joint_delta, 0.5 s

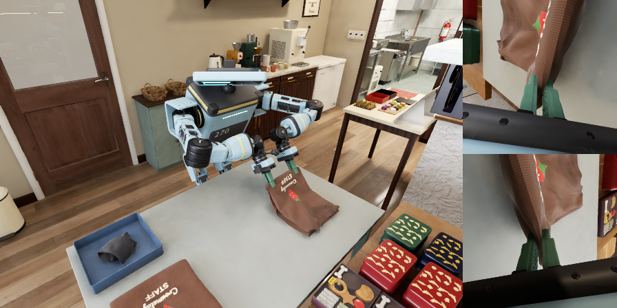R joints 117 25 -104 121 46 -83 11, 498 -60 914, 61 2 -79, 79 3 61, 8. L joints 113 33 -100 125 43 -86 8, 498 107 914, 61 1 -79, -79 -2 -61, 9. Torso joints 415. Base. Camera 1109 -807 1649, -66 55 -51, 63 77 0

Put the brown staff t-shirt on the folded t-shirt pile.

R510502510488515504483497 L511502511490517503484495
